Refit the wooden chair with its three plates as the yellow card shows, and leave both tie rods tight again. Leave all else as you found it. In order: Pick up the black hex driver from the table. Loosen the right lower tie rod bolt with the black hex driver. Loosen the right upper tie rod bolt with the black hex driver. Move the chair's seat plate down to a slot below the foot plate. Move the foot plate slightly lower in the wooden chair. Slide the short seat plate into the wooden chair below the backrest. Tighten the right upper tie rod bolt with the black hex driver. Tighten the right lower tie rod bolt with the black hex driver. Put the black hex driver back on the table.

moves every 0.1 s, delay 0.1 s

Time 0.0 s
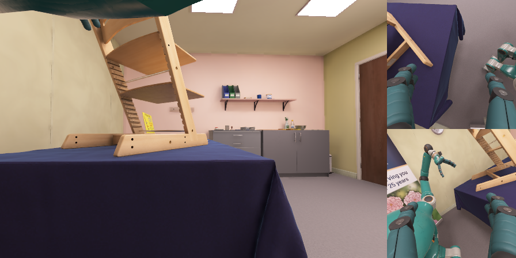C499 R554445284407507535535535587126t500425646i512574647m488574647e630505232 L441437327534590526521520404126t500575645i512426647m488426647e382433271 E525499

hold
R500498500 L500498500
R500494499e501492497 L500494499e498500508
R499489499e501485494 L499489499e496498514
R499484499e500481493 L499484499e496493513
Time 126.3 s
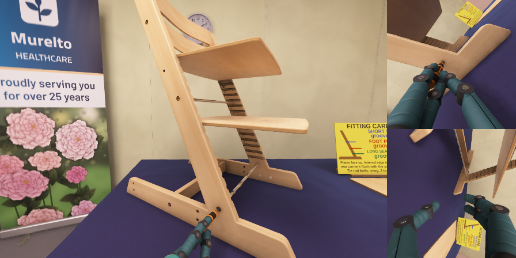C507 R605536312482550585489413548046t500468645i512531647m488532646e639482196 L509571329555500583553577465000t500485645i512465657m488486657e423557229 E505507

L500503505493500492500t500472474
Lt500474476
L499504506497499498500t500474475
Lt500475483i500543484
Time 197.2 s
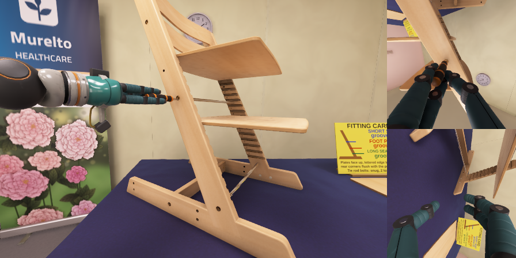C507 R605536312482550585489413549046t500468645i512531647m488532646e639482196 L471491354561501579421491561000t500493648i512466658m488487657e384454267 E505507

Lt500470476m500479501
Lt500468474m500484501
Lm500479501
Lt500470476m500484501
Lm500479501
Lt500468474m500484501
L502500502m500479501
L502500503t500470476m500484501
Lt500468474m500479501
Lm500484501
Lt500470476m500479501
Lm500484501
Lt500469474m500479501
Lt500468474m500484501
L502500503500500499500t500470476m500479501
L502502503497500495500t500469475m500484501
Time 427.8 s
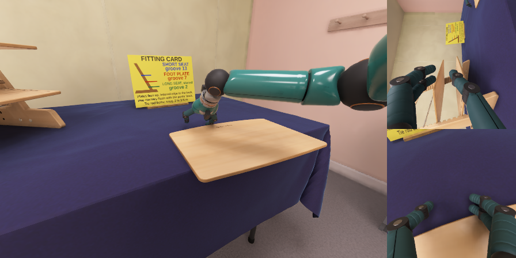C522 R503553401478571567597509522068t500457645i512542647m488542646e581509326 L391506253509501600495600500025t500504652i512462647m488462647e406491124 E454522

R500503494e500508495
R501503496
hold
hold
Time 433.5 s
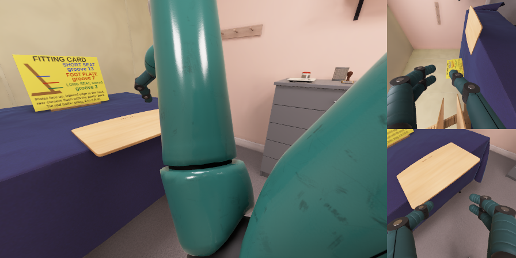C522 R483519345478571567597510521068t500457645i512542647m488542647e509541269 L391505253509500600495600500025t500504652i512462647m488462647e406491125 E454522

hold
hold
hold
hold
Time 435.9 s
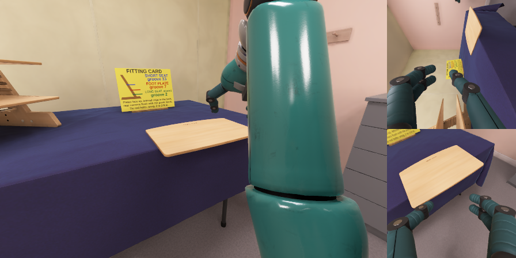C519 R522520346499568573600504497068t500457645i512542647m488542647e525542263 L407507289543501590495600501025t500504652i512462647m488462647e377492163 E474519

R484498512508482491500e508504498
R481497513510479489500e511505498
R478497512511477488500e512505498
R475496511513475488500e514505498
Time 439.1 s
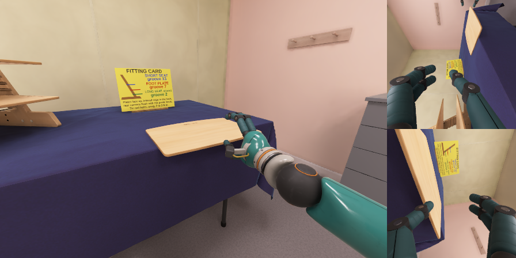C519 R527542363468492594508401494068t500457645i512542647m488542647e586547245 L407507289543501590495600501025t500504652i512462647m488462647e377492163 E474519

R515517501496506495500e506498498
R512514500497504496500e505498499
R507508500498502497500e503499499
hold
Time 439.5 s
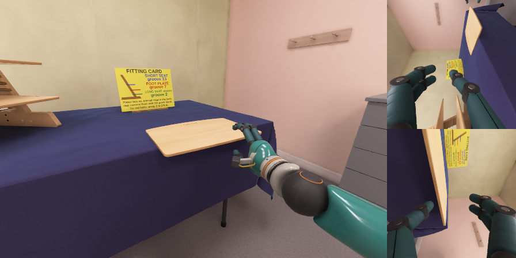C519 R534549364475499597500400499068t500457645i512542647m488542647e589546244 L407507289543501590495600501025t500504652i512462647m488462647e377492163 E474519

R500500500
hold
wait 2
R499503503t500498500i500502500m500502500
R498508507t500494500i500506500m500506500
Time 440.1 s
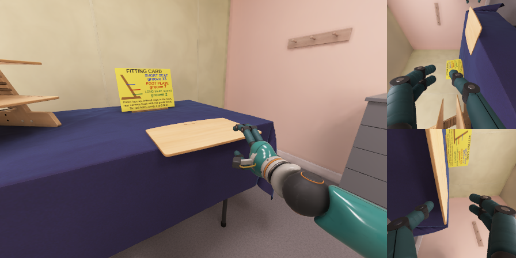C519 R534550364475500597500400500068t500457645i512542647m488542647e589546244 L407507289543501590495600501025t500504652i512462647m488462647e377492163 E474519

R497514514i500506500
R496519519500501500500
R496520520
R495521519499500501500
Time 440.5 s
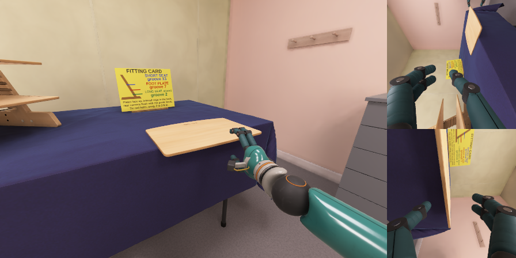C519 R532556370476500597500400499079t500451645i512547647m488547647e581549247 L407507289543501590495600501025t500504652i512462647m488462647e377492163 E474519

R496517515
R498511509
R500505504
hold
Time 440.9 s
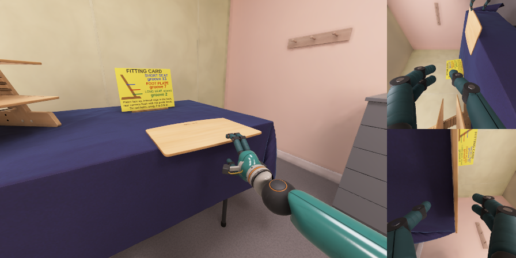C519 R531562376476500597501400500079t500451645i512547647m488548647e576550252 L407507289543501590495600501025t500504652i512462647m488462647e377492163 E474519

R500500500
hold
R500500501
R499500504
R498500508
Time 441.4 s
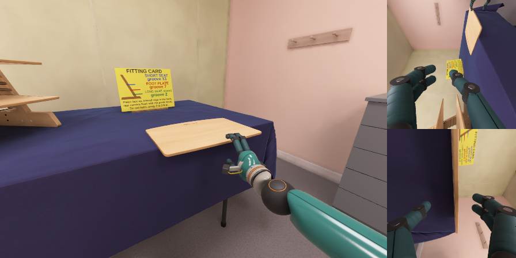C519 R531562376476500597501400500079t500451645i512548647m488548647e576550253 L407507289543501590495600501025t500504652i512462647m488462647e377492163 E474519

R497500515
R495500521
R494500526
R493501527
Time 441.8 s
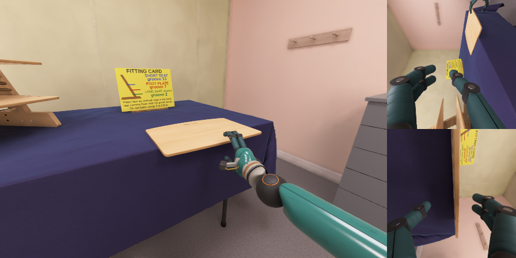C519 R529562382476500597501400500079t500451645i512548647m488548647e574549259 L407507289543501590495600501025t500504652i512462647m488462647e377492163 E474519

R494502526
R495502524
R496501520
R496500516
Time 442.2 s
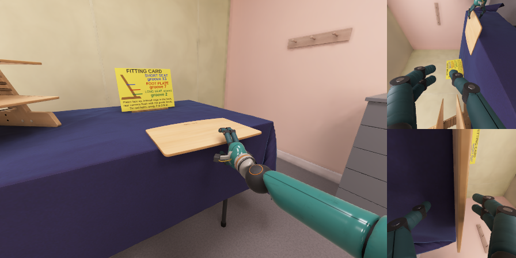C519 R526563394476500597501400500079t500451645i512548647m488548647e573546272 L407507289543501590495600501025t500504652i512462647m488462647e377492163 E474519

R497500511
R498500507
R500501503
R500500501
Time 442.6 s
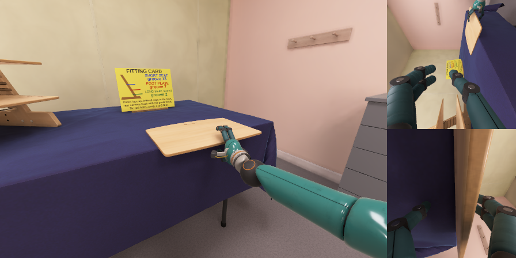C519 R525563399476500597501400501079t500451645i512548647m488548647e571544277 L407507289543501590495600501025t500504652i512462647m488462647e377492163 E474519

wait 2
Rt500504502i500499501m500498501
Rt500524506i500491505m500491505
Rt500549504i500478508m500476509
Rt500568494i500469508m500466508
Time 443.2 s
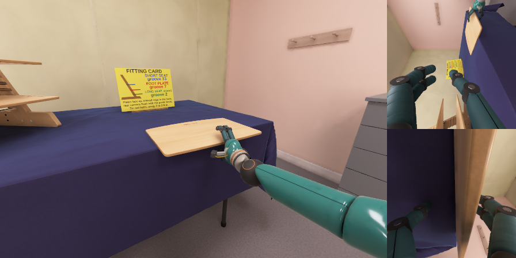C519 R525563399476500597500400501073t500456648i512547648m488546648e571544278 L407507289543501590495600501025t500504652i512462647m488462647e377492163 E474519

Rt500568480i500470504m500469504
Rt500548479i500477501m500479500
Rt500538477i500482499m500483498
Rt500537476i500478498m500480498
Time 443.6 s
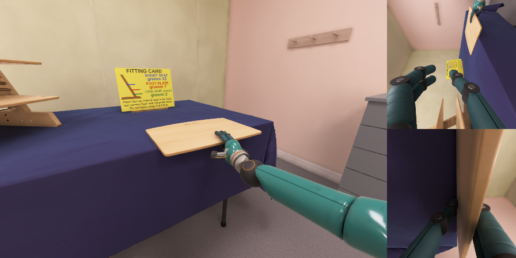C519 R525564399476501597500400501004t500508650i512529657m488529658e571544277 L407507289543501590495600501025t500504652i512462647m488462647e377492163 E474519

Rt500538474i500476497m500477497
Rt500540472i500474497m500474497
Rt500543467i500470496m500472496
R500496498t500544466i500468495m500470496 L501502499
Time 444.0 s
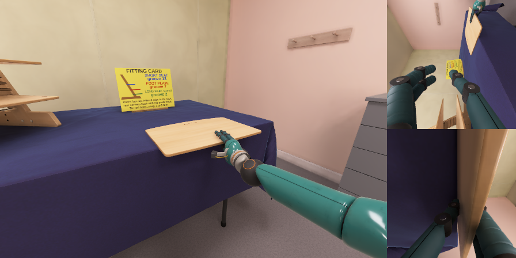C519 R525564399475502597500400502004t500510649i512531658m488531658e571544277 L407507289543501590495600501025t500504652i512462647m488462647e377492163 E474519

R500496496502500500500t500546462i500465494m500466494 L503506498
R500496492503499500500t500546464i500462493m500464493 L506513497500499500500
R499495487503497500500t500548460i500460492m500465494 L509520495500498500500
R499495483502495501500t500547461i500458491m500463493 L513525494500498499500
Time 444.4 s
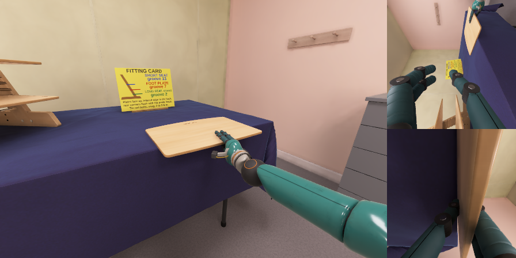C519 R525564398475502597500400502004t500510649i512530658m488530658e571545275 L408510289542501591495600501025t500504652i512462647m488462647e378494162 E474519

R498496481502493501500t500549458i500456489m500461492 L515529495500498499500
R495495480503491500500t500548460i500454488m500458491 L517529496500498499500
R492495479503490500500t500550456i500452487m500456490 L519529497499498499500
R488495478502488501500t500549457i500450485m500454488 L521527498499498500500
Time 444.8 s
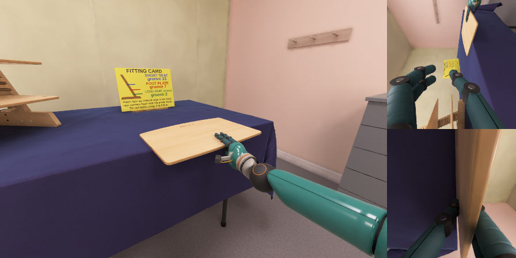C519 R524563390465502594499400502003t500509649i512529658m488530658e579545271 L414521287539500592497600501025t500504652i512462647m488462647e384506160 E474519

R487496478502487501500t500550456i500448484m500453487 L522527499500498500500
R486496480502487501500i500447483m500451486 L523526500500498500500
R486497482502487501500t500552453i500445481m500449484 L524525502499498499500
R485497484502488501500t500551455i500443480m500447482 L524524503
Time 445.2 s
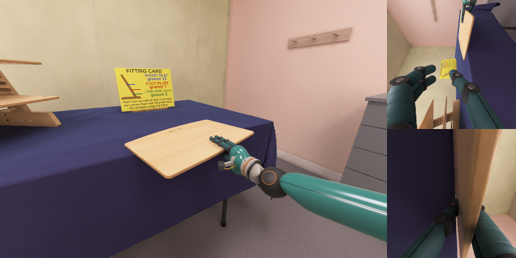C519 R519563381449502586499400502003t500508649i512528658m488528658e591539273 L424533287536500593497600501025t500504652i512462647m488462647e391518160 E474519

R485497487502489501500t500553452i500442478m500445481 L525523504500499500500
R484497488501489501500t500552453i500442478 L526522504500498500500
R485498489501489501500t500553451 L526521505
R485498489501489501500 L526521505500499499500
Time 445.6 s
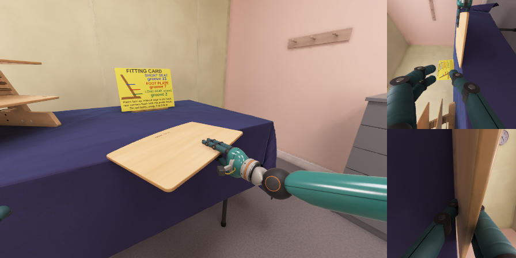C519 R512563374435502576499400502003t500507650i512527658m488527658e598532280 L435543289534500594498600501025t500504652i512462647m488462647e401529161 E474519

R484498490501489501500t500554450 L526520505500498499500
R483498490501489501500t500554451 L527521505
R483498490501489501500 L528521505499499500500
R484498491501490501500 L526519506499499500500
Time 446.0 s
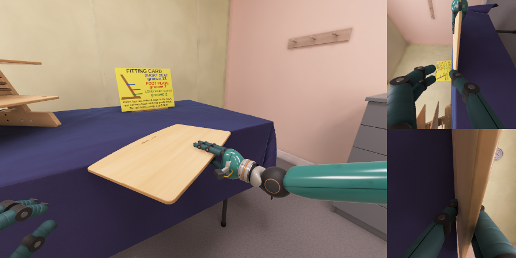C519 R505563369424502565499400501003t500507650i512527658m488527658e599526288 L446552292531500595499600501025t500504652i512462647m488462647e413538164 E474519

R486498493501491501500 L524518505499499499500
R488498494501493501500 L520514504500499499500
R491498495501495501500 L514510502
R495499497501497501500 L507505501
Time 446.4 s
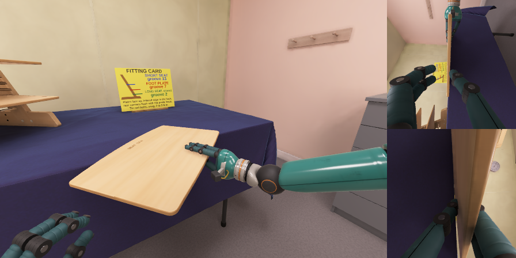C519 R498563366416501555499400501003t500507650i512527658m488527658e597522294 L456560294530500596500600500025t500504652i512462647m488462647e424544166 E474519

hold
R499498500500499501500 L500500500
L500500500
R500498499
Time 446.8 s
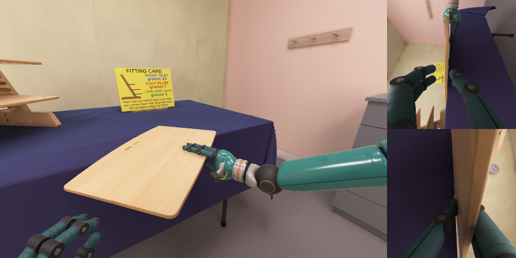C519 R497563365415501552499400501003t500507650i512527658m488527658e596521296 L458561295529500596500600500025t500504652i512462647m488462647e426545167 E474519

hold
E508504
E528515
E548526
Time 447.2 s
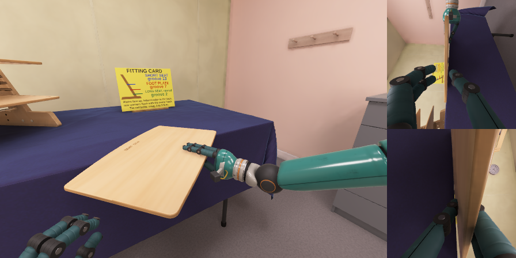C519 R498563365415501553499400501003t500507650i512527658m488527658e597521295 L459561295530500595500600500025t500504652i512462647m488462647e426545167 E475519

E554530
E540522
hold
hold
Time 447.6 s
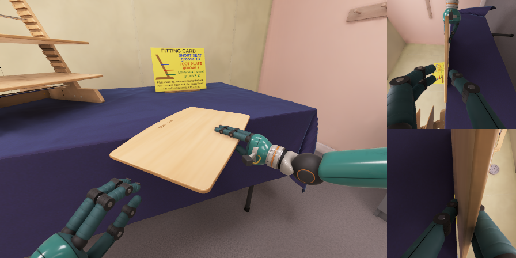C525 R525560363427501568499400501003t500507650i512527658m488527658e608518275 L473559302548500588500600500025t500504652i512462647m488462647e416542183 E486525

hold
hold
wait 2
L502500503
L505500507
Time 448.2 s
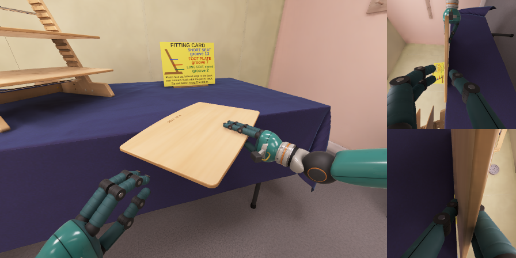C526 R529560362429501570499400501003t500507650i512527658m488527658e610518272 L475558303551500586500600500025t500504652i512462647m488462647e415542186 E488526

L509500514
L512500519
L514500523
L516500525
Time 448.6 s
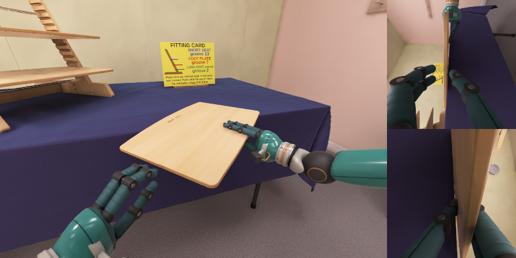C526 R529560362429501570499400501003t500507650i512527658m488527658e610518272 L479558309551500586500600500025t500504652i512462647m488462647e417544192 E488526

L516500525
L514500523
L512500521
L512500520
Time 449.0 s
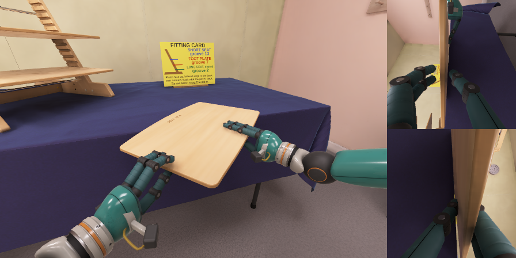C526 R529560362429501570499400501003t500507650i512527658m488527658e610518272 L485559319551500586500600500025t500504652i512462647m488462647e422546203 E488526

L511500518
L510500516
L507500511
L504500506
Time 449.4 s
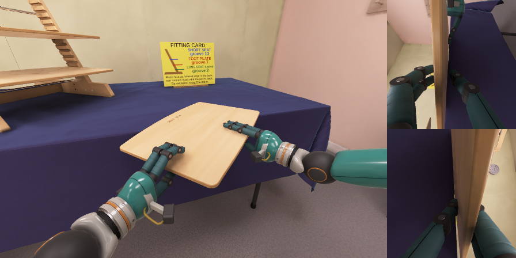C526 R529560362429501570499400501003t500507650i512527658m488527658e610518272 L490559328551500586500600500025t500504652i512462647m488462647e427547211 E488526

L501500503
hold
hold
hold
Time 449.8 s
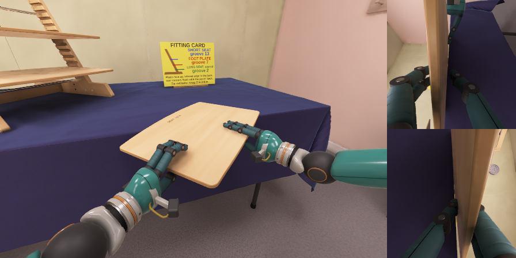C526 R529560362429501570499400501003t500507650i512527658m488527658e610518272 L491559330551500586500600500025t500504652i512462647m488462647e428547213 E488526

Lt500472489i500519508m500519508
Lt500458479i500526509m500526509
Lt500459478m500525507
Rt500554451 Lt500470481i500521501
Rt500554450 Lt500470481i500523499m500523499
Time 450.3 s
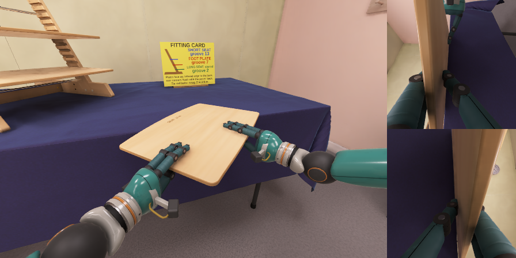C526 R529560362429502570499400501003t500507650i512526658m488527658e610518272 L491559329551500586500600500004t500489648i512467657m488467657e428547213 E488526

Rt500554451 Lt500469479i500525498m500524498
Rt500554450 Lt500465475i500526498m500526497
Rt500553451 Lt500462473i500527497m500526497
Rt500554450 Lt500459469i500529497m500529496
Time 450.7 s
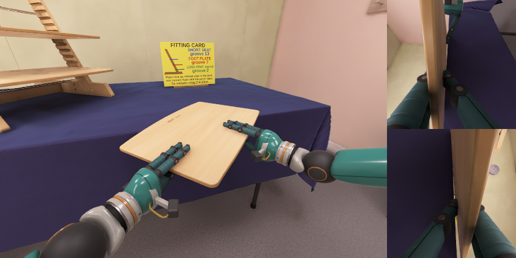C526 R529559362429501570499400501003t500507650i512526658m488527658e610518272 L491559329551502586499600498005t500489648i512467658m488468658e427547213 E488526

Rt500553451 Lt500458467i500531496m500532495
R500497499t500554450 L500496500t500457465i500535495m500535494
R500494499t500553451 L500492500i500537494m500538493
R499487500t500554450 L500486500t500456463i500540493m500540492
